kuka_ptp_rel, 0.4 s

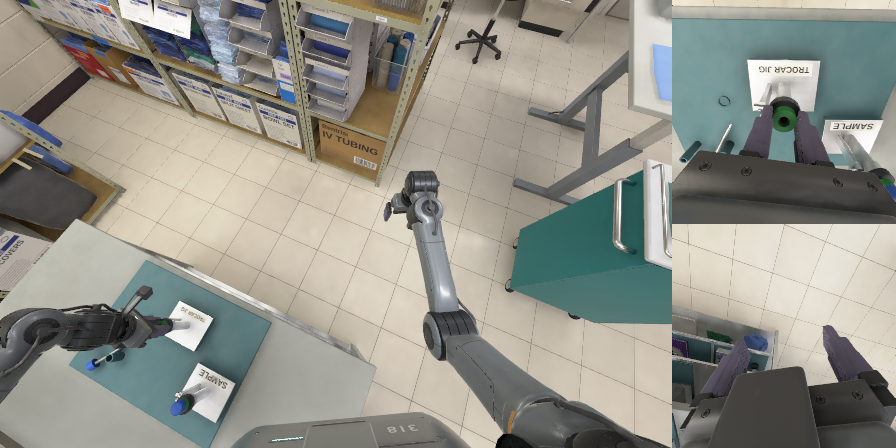R joints 17 0 0 82 3 -98 -3, 528 -250 141, 0 0 -100, 0 -100 0, 94. L joints -48 68 23 113 -71 -24 -122, 232 495 167, 0 0 -100, -62 -79 1, 29. Torso joints 653. Base. Camera 216 -4 911, 36 -3 -93, -7 -100 0

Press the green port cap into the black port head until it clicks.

R: PTP_REL {A1 -0.04, A2 0.00, A3 -0.01, A4 0.09, A5 0.00, A6 -0.07, A7 0.01}
L: PTP_REL {A1 0.15, A2 0.18, A3 -0.52, A4 0.04, A5 0.13, A6 -0.35, A7 0.22}
L: GRIP(0.0)
